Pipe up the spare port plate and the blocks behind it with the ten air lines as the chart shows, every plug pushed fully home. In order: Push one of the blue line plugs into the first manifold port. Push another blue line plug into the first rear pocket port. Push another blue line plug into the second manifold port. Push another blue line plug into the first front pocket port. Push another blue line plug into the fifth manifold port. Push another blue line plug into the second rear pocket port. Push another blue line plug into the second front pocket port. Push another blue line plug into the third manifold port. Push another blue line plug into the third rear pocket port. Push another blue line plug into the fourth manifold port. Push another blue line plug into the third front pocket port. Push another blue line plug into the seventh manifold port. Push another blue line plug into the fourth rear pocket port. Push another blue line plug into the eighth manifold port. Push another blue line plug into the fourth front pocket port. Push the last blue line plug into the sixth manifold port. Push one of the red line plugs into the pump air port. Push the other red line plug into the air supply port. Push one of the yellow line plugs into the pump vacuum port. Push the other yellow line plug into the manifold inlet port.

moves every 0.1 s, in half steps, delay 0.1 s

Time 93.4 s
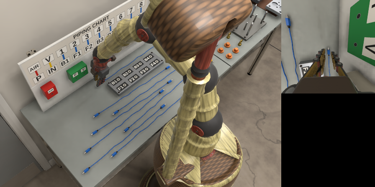C556 R450807478483597519434475571023e514659421

R494504499
hold
hold
hold
hold
hold
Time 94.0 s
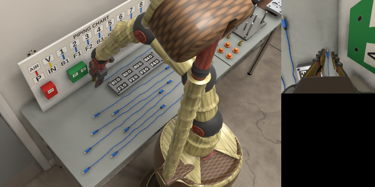C556 R449808478483597519435474571023e513660422

hold
R504494498
hold
hold
R502496500
hold
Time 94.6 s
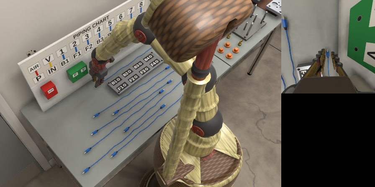C556 R449808478483597519435474571023e514660421

R506500504500500500495
R515510513
R522522524
R528530530
R524532530
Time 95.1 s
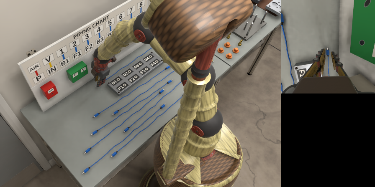C556 R452812482483597519434475571022e513662424

R512530519
R503524508
R500518502
R500510500
hold
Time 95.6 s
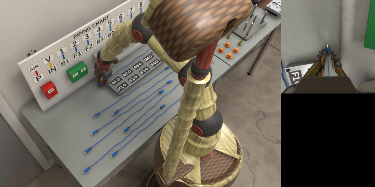C556 R454819485483597519434475571018e512667429

R500502500502500502483
hold
hold
hold
R502500500500500500500
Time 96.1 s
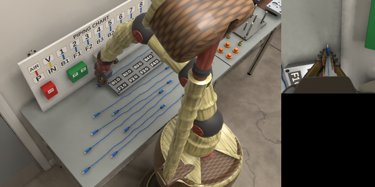C556 R454819485482597519435474571013e512668429

hold
hold
hold
hold
hold
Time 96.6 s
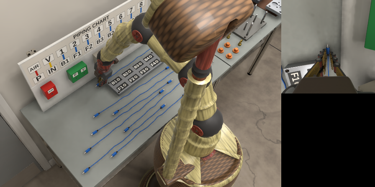C556 R454819485482597519435474571012e512667429

R504494498
R504488496
R507480489494500496500
R508476479489500489500
R507484468482500480500
R505494464476500478500
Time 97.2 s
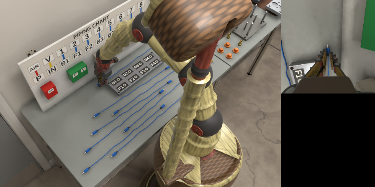C556 R455816483486598515434479572012e512665428

R505504470478500480500
R504508478485500487500
R503508488493500493500
R502502494498500498510
R504500498
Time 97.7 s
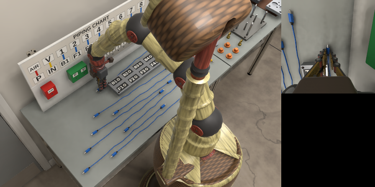C556 R455818477500600500432500574012e507669430

hold
hold
hold
hold
hold
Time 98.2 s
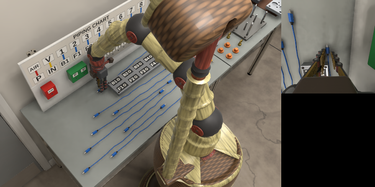C556 R455818477500600500432500573022e507669430

hold
R502500498
R504504498500498502500
R504508498500496502500
R504506498
R502502498500498500500
